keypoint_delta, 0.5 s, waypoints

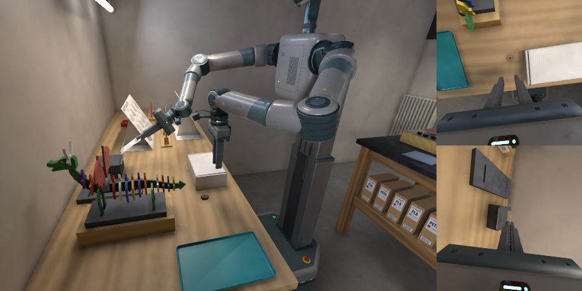R -367 416 1000, -79 50 -37, -48 -87 -14, 0. L 11 425 789, 0 100 0, -29 0 96, 30. Base. Camera 1478, 1 40 91, 100 -4 0

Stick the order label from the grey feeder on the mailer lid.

R697470529503504499499496498 L500500500 B500500500
